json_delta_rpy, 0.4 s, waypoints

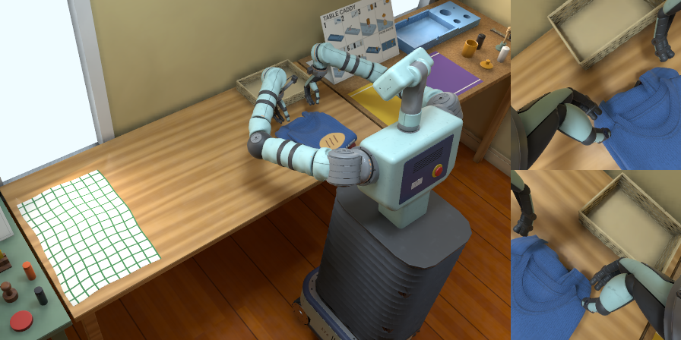R 545 -80 100, -63 15 -76, 77 2 -64, 25, tips 13 21 104, 18 58 105, 3 59 105. L 530 83 98, -62 -22 -75, -76 -6 65, 26, tips 13 -20 105, 18 -59 105, 4 -59 105. Base. Camera -607 1173 1491, 52 -44 -73, -60 -80 6

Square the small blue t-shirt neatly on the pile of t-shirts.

{"right": {"position": {"x": -23.5, "y": 2.9, "z": -4.6}, "rotation": {"roll": 0.8, "pitch": -26.4, "yaw": -1.6}, "grip": 0.33, "thumb": {"thumb_x": -0.1, "thumb_y": -1.6, "thumb_z": 0.2}, "index": {"index_x": 0.0, "index_y": 0.4, "index_z": 0.1}, "middle": {"middle_x": 0.0, "middle_y": 0.3, "middle_z": 0.1}}, "left": {"position": {"x": -24.5, "y": -1.6, "z": -5.7}, "rotation": {"roll": 2.3, "pitch": -25.3, "yaw": 2.4}, "grip": 0.33, "thumb": {"thumb_x": 0.1, "thumb_y": 0.4, "thumb_z": 0.1}, "index": {"index_x": 0.0, "index_y": -0.5, "index_z": 0.2}, "middle": {"middle_x": -0.6, "middle_y": 0.5, "middle_z": 0.4}}, "base": {"forward": 0.1, "left": 0.0, "turn_left": 0.0}}
